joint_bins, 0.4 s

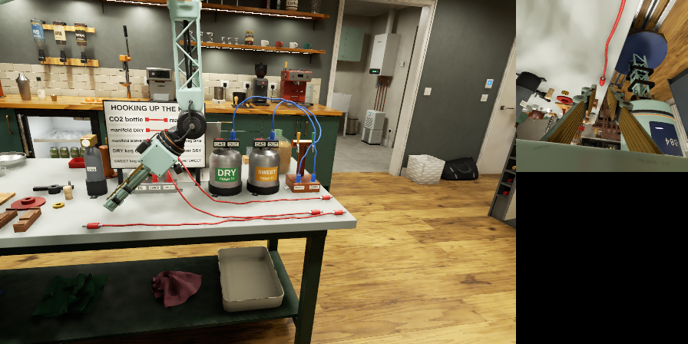R joints -30 57 120 28 47 0, 345 314 95, -70 -2 -71, 4 -100 -2, 30. Torso joints 225. Camera 613 -580 497, 18 93 -33, 98 -18 5

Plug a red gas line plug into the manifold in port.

128 133 127 130 127 130 43 128
